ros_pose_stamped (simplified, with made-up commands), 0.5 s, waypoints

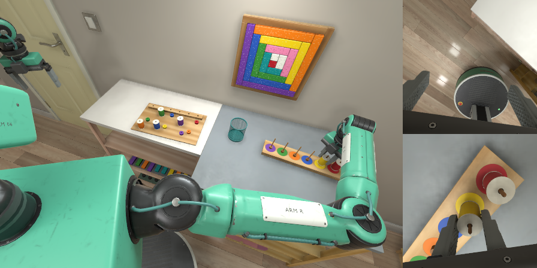R 246 -887 75, 0 0 -100, -97 -25 0, 31. L 637 237 296, 0 0 -100, 0 -100 0, 110. Base. Camera -77 -271 753, 62 -13 -77, -17 -98 2
right_pose: {position: {x: 0.2461, y: -0.8874, z: 0.0750}, orientation: {x: 0.789, y: -0.614, z: 0.003, w: 0.000}}
right_gripper: {position: 0.0314}
left_pose: {position: {x: 0.6370, y: 0.2373, z: 0.2960}, orientation: {x: -1.000, y: 0.000, z: 0.001, w: 0.000}}
left_gripper: {position: 0.1100}
base: {forward: 0.0000, left: 0.0000, turn_left: 0.000}

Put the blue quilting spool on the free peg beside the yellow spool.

right_pose: {position: {x: 0.2458, y: -0.8873, z: 0.0729}, orientation: {x: 0.789, y: -0.614, z: 0.005, w: 0.003}}
right_gripper: {position: 0.0483}
left_pose: {position: {x: 0.6368, y: 0.2375, z: 0.2960}, orientation: {x: -1.000, y: 0.000, z: 0.001, w: 0.000}}
